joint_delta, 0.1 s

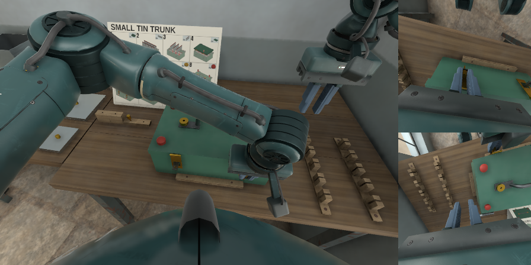R joints 93 56 -76 110 -82 106 -117, 418 -250 1021, 0 0 -100, 14 99 0, 19. L joints 98 -8 -103 103 81 -80 105, 322 -115 889, 25 0 -97, 14 99 3, 11. Torso joints 354. Base. Head 0 48. Camera 108 0 1280, 67 0 -74, 0 -100 0

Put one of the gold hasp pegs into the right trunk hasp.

R501500500500500500500500 L499501502500503500499511 E500500
